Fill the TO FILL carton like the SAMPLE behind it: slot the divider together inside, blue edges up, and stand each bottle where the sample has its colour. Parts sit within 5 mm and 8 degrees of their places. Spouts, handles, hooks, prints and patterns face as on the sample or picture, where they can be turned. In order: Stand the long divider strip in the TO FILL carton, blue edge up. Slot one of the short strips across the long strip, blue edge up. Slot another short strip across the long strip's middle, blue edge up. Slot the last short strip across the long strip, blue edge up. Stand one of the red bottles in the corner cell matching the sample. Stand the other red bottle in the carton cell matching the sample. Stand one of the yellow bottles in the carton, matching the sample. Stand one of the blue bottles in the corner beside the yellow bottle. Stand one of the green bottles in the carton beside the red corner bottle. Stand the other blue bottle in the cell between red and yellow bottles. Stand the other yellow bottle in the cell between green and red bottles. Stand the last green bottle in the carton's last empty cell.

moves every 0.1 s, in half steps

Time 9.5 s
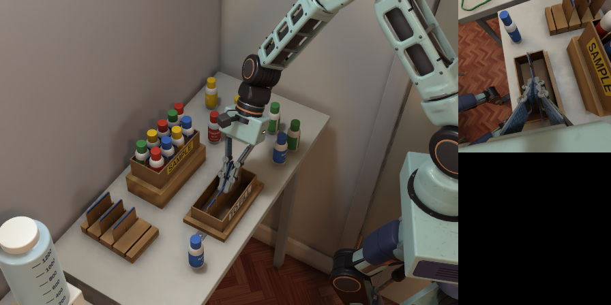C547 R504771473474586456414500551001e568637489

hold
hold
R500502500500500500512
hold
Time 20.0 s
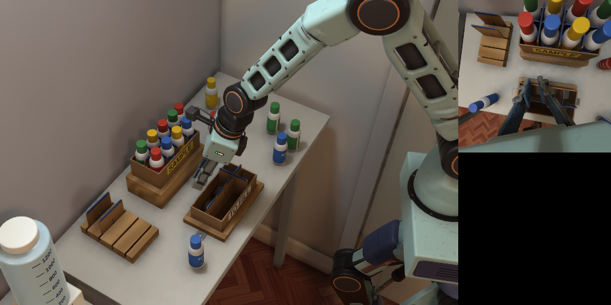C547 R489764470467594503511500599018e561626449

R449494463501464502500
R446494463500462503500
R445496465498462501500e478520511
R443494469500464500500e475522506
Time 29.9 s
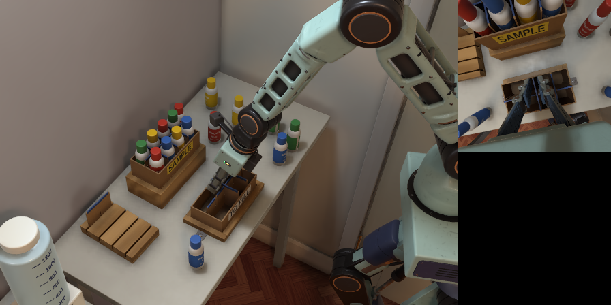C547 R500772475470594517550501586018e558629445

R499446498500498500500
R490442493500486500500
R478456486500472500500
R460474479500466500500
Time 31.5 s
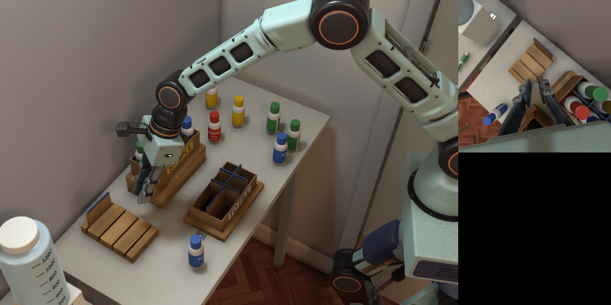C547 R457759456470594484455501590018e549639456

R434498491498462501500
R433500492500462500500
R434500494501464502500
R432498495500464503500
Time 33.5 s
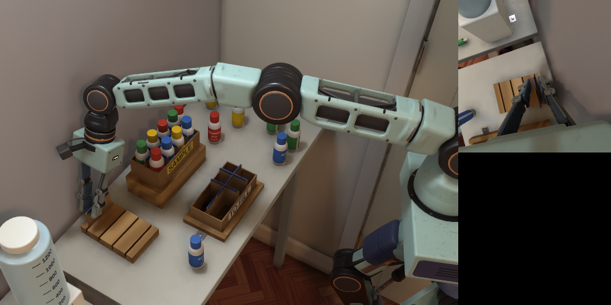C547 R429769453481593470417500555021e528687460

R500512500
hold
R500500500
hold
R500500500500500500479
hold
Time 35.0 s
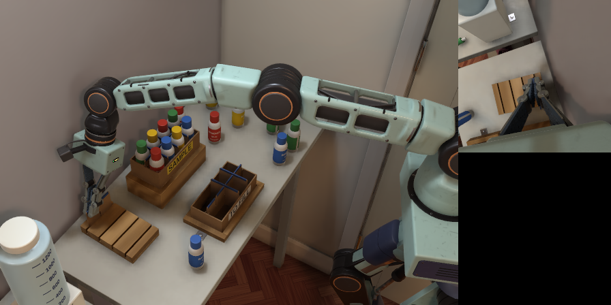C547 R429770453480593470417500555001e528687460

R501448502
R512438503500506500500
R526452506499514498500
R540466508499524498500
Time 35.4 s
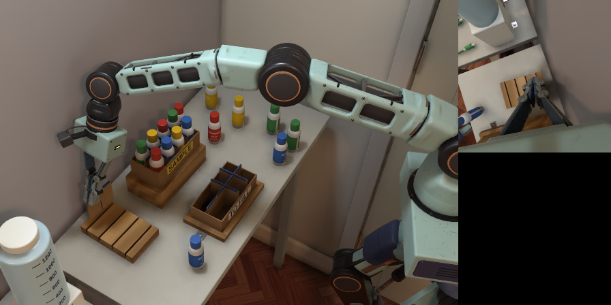C547 R432759454479593471420500560001e531673461

R549482509500530500500
R555490512502534499500
R557494511500536497500
R554494510499536498500
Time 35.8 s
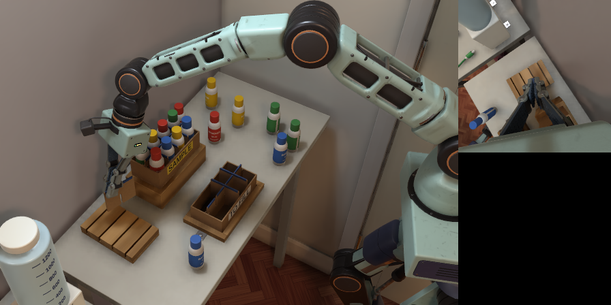C547 R443756456473593477437500578001e541652461

R554494510499536498500
R554494510502536499500
R554494510502534499500
R554492510499534498500
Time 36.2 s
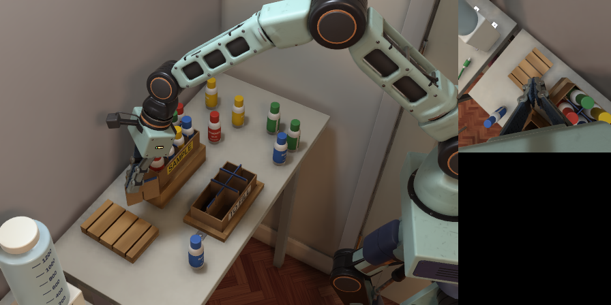C547 R455755458467593486460500592001e549639457

R553492511499536498500
R553492511500536497500
R553492509502534499500
R551492510500534500500
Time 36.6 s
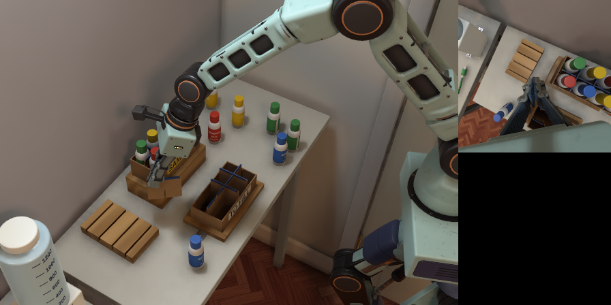C547 R467753460465594495486501599001e557630451

R551492510499536498500
R551492510500536497500
R551492510502534499500
R551492510500534500500
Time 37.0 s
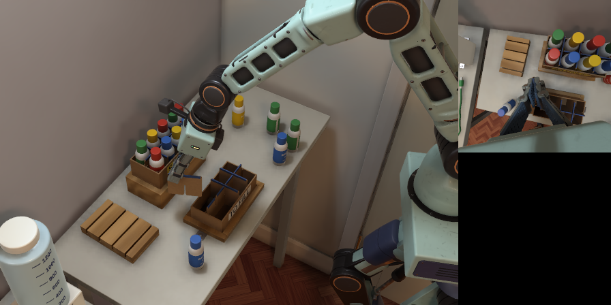C547 R478751463465594504513501599001e564624444

R551492510499536498500
R551494510500536497500
R550494508502534499500
R545494507502532499500e522492455
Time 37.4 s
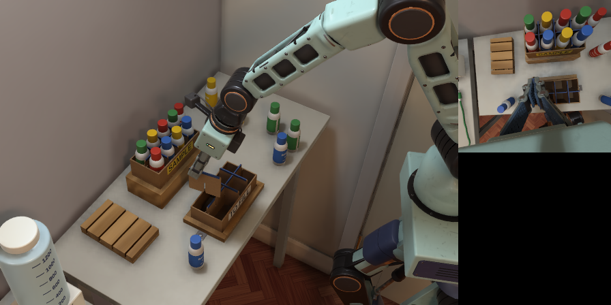C547 R489749465468594513539501592001e570620436

R537496507500526500500e515496462
R521498505500514500500e509498479
Re503500493
R500500500500502497500
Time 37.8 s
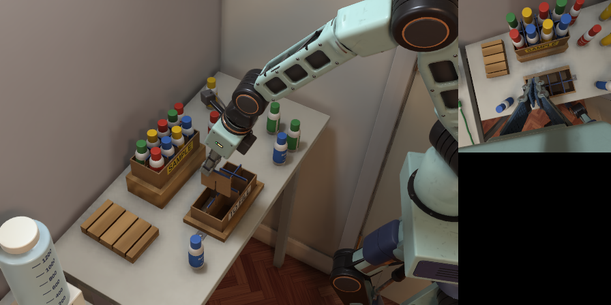C547 R495749466469594517550501587001e572619431

hold
R500500500500500500500
hold
hold
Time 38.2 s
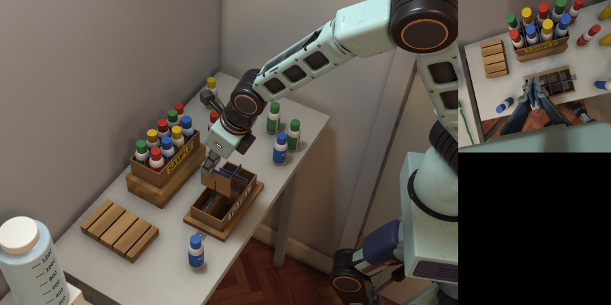C547 R495749466470594517551501586001e572619430

R499516498
R499530498500498500500
R500532500
R503528500
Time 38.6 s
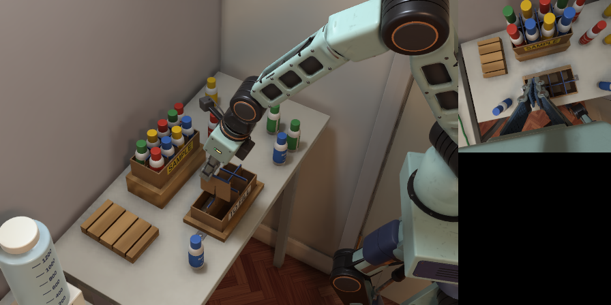C547 R495754466470594517550500587001e569621431

R500530500
R500536500
R498542501
R500550500
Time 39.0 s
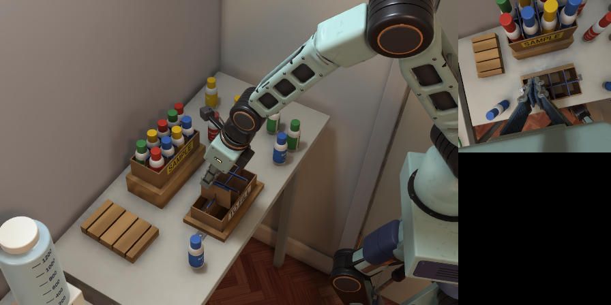C547 R495761466470594516550501587001e564624433

R500550500
R500546500
R498538501
R498528501
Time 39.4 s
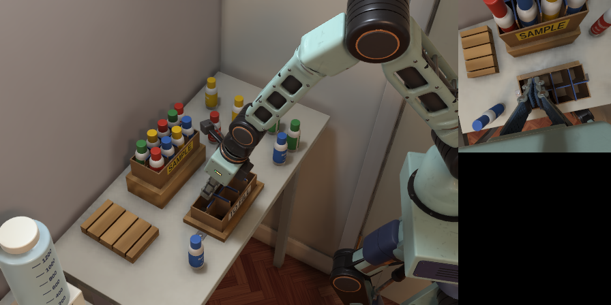C547 R495770466470594517550501587001e557629436

R498516501
hold
hold
R500508500500500500512
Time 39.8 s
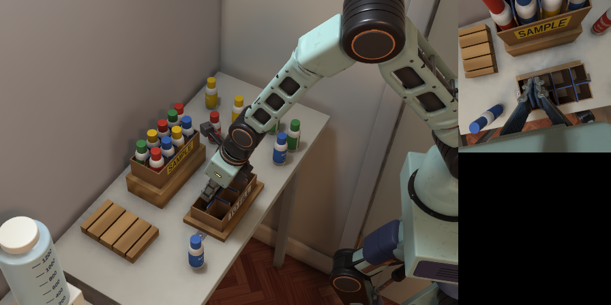C547 R495771466470594516550501587001e557630436

hold
hold
R497500500501500502500
hold
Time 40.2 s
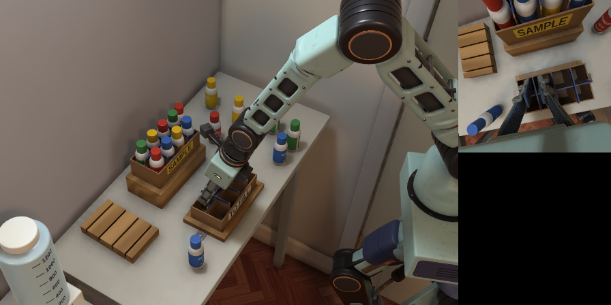C547 R495773466470594516550501587018e556630437

R500498500
hold
hold
hold
R500474500500500500520
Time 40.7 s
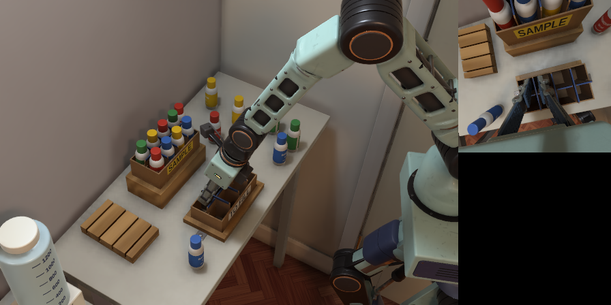C547 R495772466470594517550501587018e556630436

R501448504
R503438528502500503500
R505448555504500505500
R507466581505500506500
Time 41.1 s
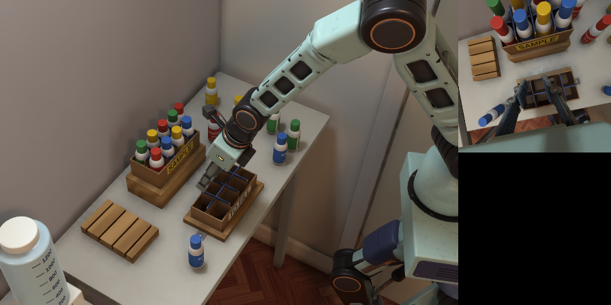C547 R495761472468593518550501587038e564624437

R510482596505500506500
R509488602503498508500
R509488605503498508500
R510488606505500506500
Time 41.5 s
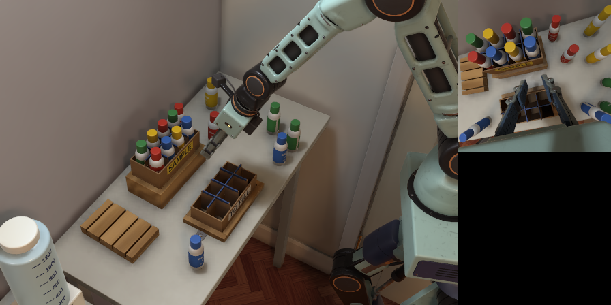C547 R497757494463591520549501587038e568622455

R509488602506500508500
R511488603506498508500
R511490598503500508500
R507490579502500506500
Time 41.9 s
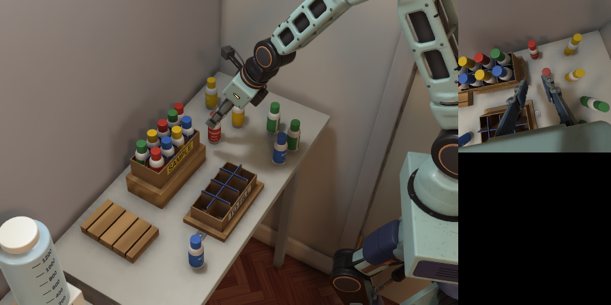C547 R499754516457588523549501587038e575623472

R505492558504500505500
R504496529
R501500509
hold
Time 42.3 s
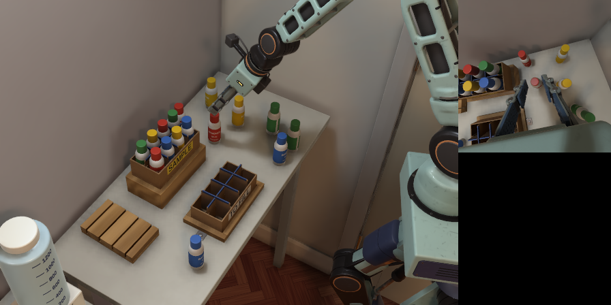C547 R500753524455586524549501587038e578624478

hold
hold
R496516501
R490532503
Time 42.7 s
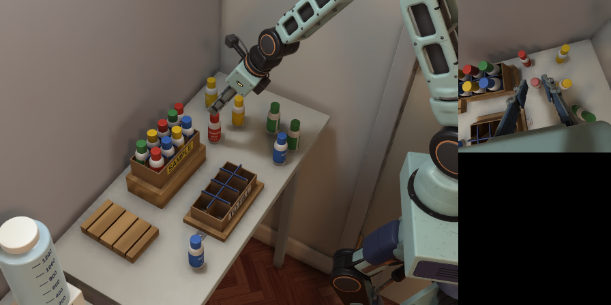C547 R499755524455586524549501587038e577625478

R490540503
R492538503
R497534502
R498528501
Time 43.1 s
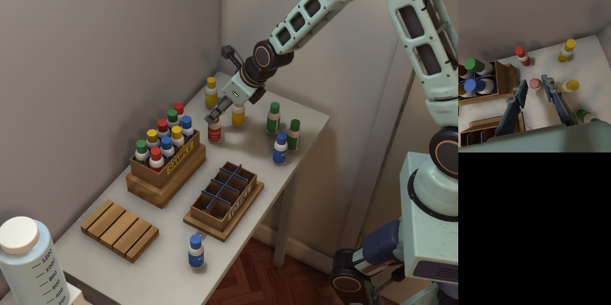C547 R497763525456586524549501587038e572630483

R500514500
R501504502500502500500
hold
R500500500
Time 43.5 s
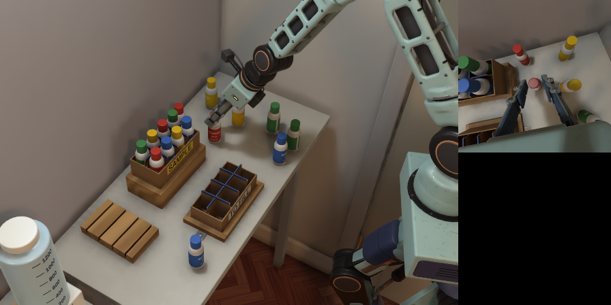C547 R497765525456586525550501587038e571631484

R500500500500500500480
hold
hold
hold
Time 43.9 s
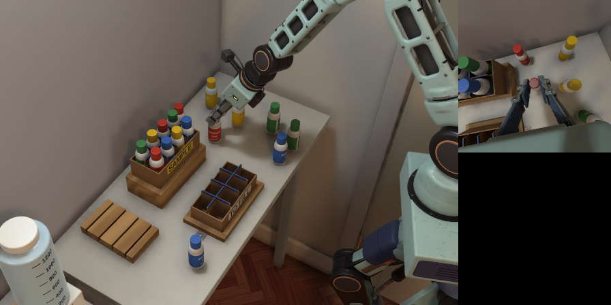C547 R497765525456586525550501587023e571631484

hold
hold
R500500500500500500494
hold
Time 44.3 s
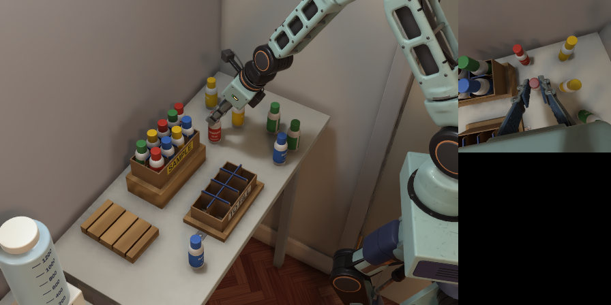C547 R497765525456586525550501587022e571631484

hold
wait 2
R500478500500494500500
R500454497500486500500
R502430489500476500500
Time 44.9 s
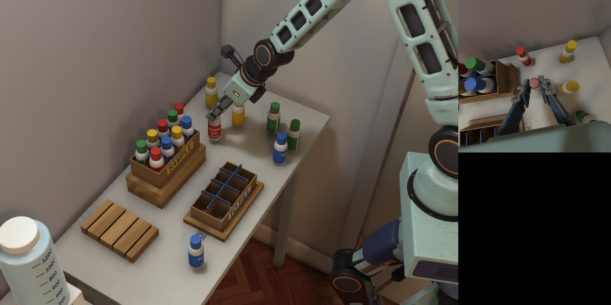C547 R497760525455586523545500589022e575629483

R502420476500470500500
R503428453500466500500
R505444432498464501500
R505468418498466501500
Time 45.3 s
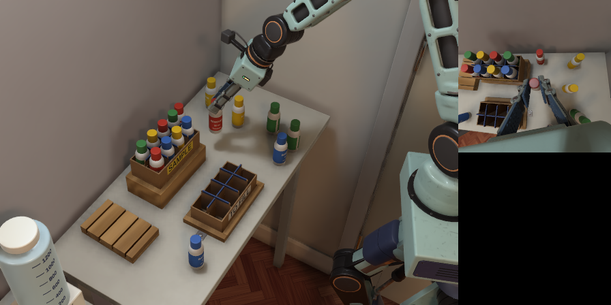C547 R498745515450586511522500598022e589621482

R506484409500466500500
R504494406500464500500
R505496408497464500500
R505498408497466500500
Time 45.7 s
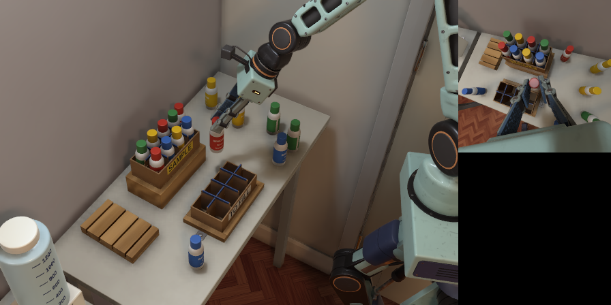C547 R499742495449586498496500600022e595619481

R505498405500466500500
R505498405500466500500
R505496408497466500500
R503496409497466500500
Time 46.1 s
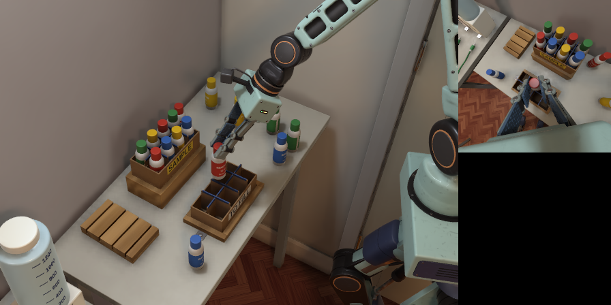C547 R501741474451586485470500596022e597619481

R504498410500466500500
R503498426500472500500
R504498450498482501500
R501498474498490501500
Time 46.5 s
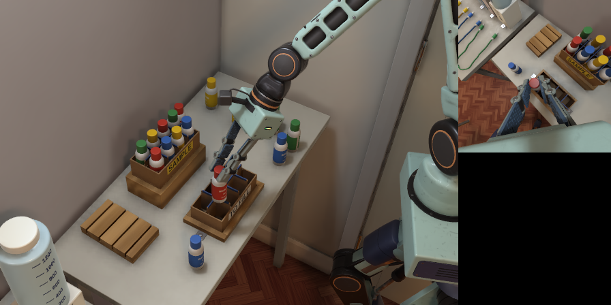C547 R502741458455586476452500587022e596619481

hold
hold
hold
R500520500
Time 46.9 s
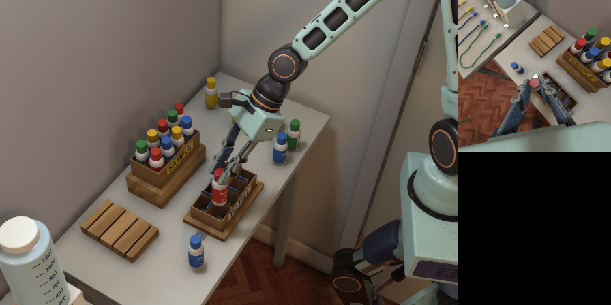C547 R502741457455586475450500587022e595619481

R500542500
R500556500
R502562499
R502566499
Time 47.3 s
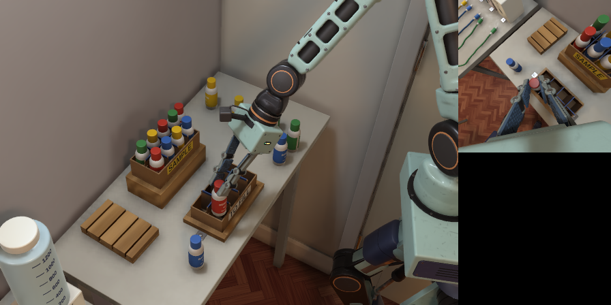C547 R502752457455586474450500587022e588625487

R500562500
R501546502
R501530502
R500514500
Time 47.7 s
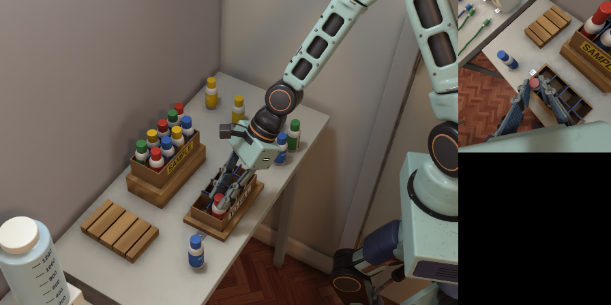C547 R502763457455586475451500587022e581631491

hold
hold
hold
R500502500499500498510
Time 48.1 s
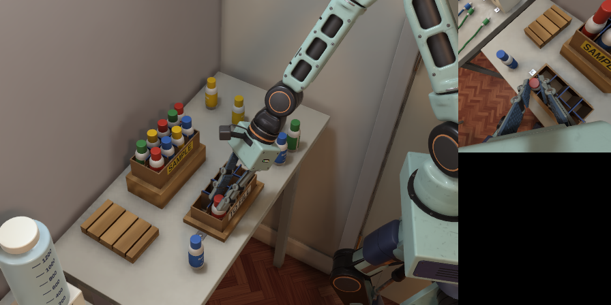C547 R502763457455586475450500587022e580631491

R500502500499500498504
hold
hold
hold
hold
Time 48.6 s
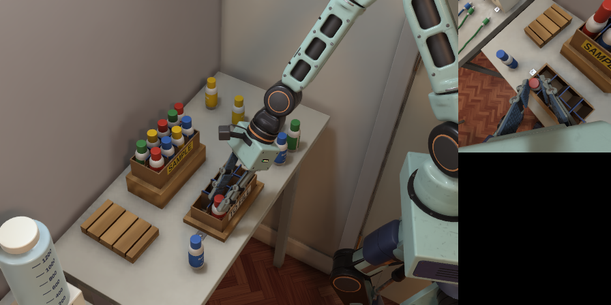C547 R502763457456586474450500587027e580631491

R500474500
R501448504500502500500
R505442531500512500500
R507452561498524501500
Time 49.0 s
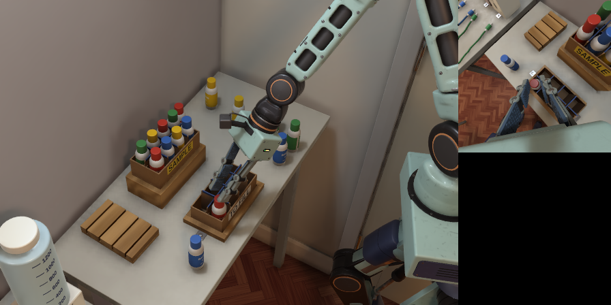C547 R502755460455586476454500589027e587626488

R509470587500530503500
R509488602500532503500
R504496608498532501500
R501496608500532500500
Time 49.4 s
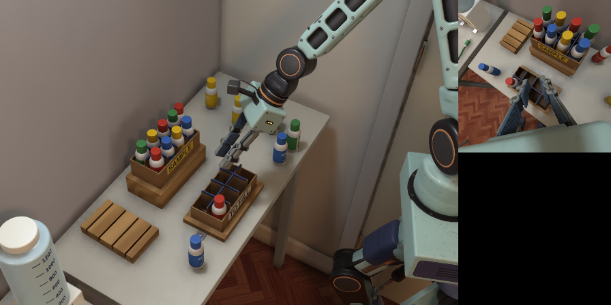C547 R503750481449585487476501597027e596624489

R492494605500532500500
R478494602501530502500
R462496601501532502500
R449496594500532500500
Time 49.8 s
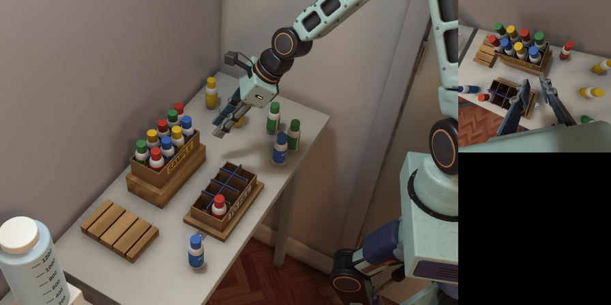C547 R499749504447585499500501600027e594625491

R437494587503532500500
R431494582503532500500
R427500577501532502500
R429506573501532502500
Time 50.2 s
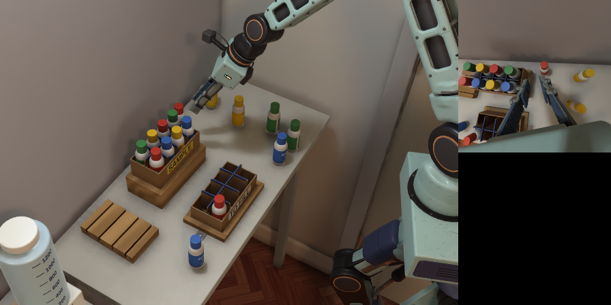C547 R484749523448585511523502597027e579630488

R448518555503524500500
R467522533504518502500
R485516516
hold
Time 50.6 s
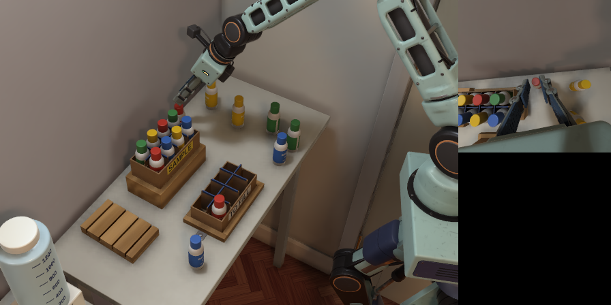C547 R476753531450584518536501593027e569635486

hold
hold
hold
hold
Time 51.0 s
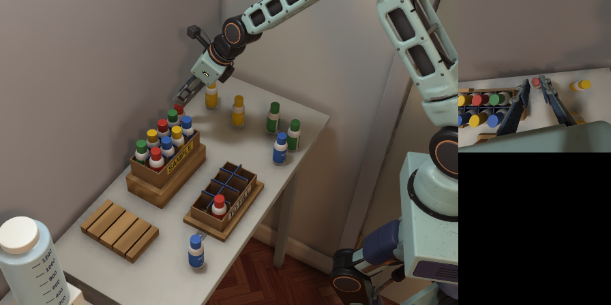C547 R476753531450584519536501593027e569635486

R494516502500500500511
R490532503
R490542503
R492538503
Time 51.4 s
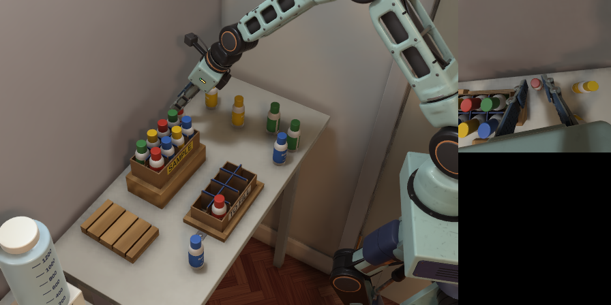C547 R474760532450584519537501593038e566639488

R495532504
R498528501
R500516500
hold
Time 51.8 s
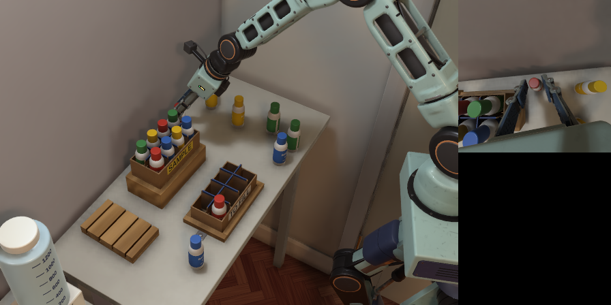C547 R474765532450584519537501593038e564642490

hold
hold
R500500500500500500480
hold
hold
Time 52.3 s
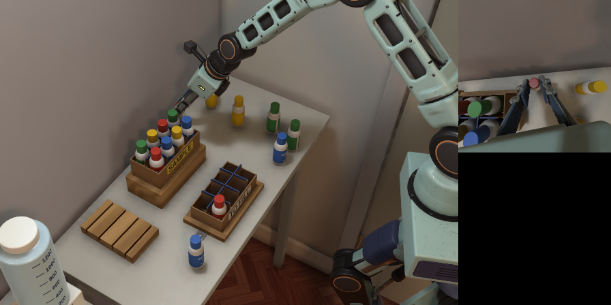C547 R474765532450584519537501593023e564642490

hold
hold
hold
R500500500500500500494
hold
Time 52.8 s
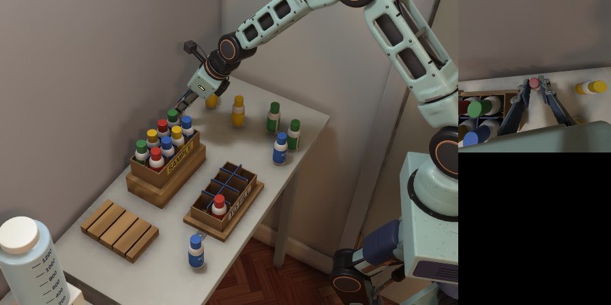C547 R474765532450584519537501593022e564642490

hold
hold
hold
R500478500500496500500
R503454498500492500500
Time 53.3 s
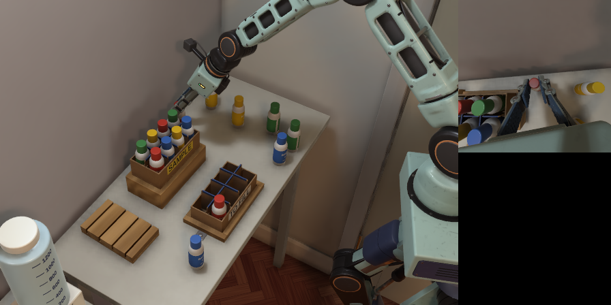C547 R474761532449584518535501594022e565641490

R521434488500488500500
R542432477500484500500
R565448463500482500500
R578470451499480498500
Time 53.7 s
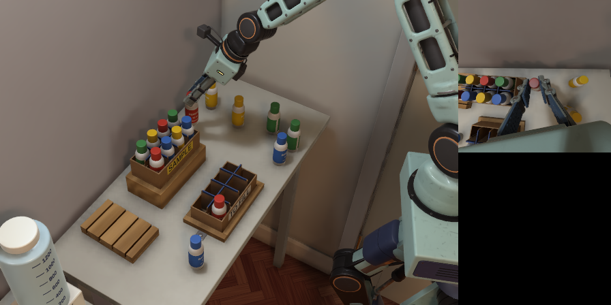C547 R485749526447584512523500597022e578631489

R577482442497480500500
R572484436497480500500
R564486424499480498500
R550486415499480498500
